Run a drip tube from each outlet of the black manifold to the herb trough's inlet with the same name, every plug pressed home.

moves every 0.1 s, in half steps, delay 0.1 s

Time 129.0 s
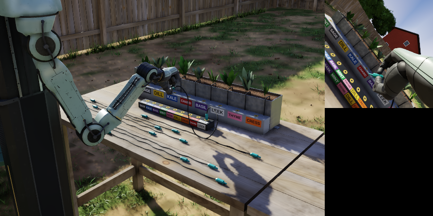C522 R513639664544584530531454583000t522540629i525566632m508554576r486552567e422655587

R594492495477470455500
R594498496476470457500
R592504500477470459500
R591508504481470460500
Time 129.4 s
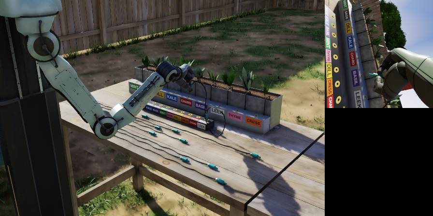C522 R535637662564571528495467594000t522540629i525566632m508554576r486552567e436649589

R589514505483472463500
R584520508485474468500
R579526510488476473500
R567538515490480478500
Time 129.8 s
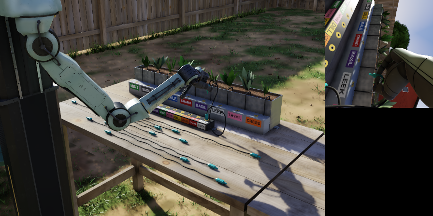C522 R556639664575556535468485593000t522540629i525566632m508554576r486552567e450640590

R554548515492486485500
R536550512
R518542508
R505530504
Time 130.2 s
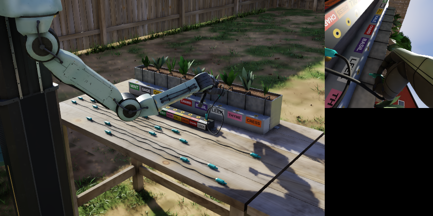C522 R569648667577549541456494590000t522540629i525566632m508554576r486552567e460631592

R499516502
R497508501t501510496i501491495
Rt501507497i501493496
hold
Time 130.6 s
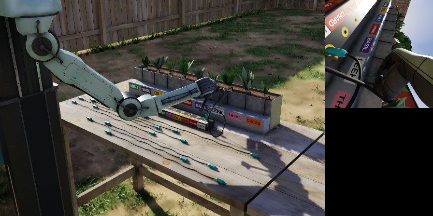C522 R569653668577549541456494590000t522540629i525566632m508554576r486552567e460631592

hold
hold
hold
hold
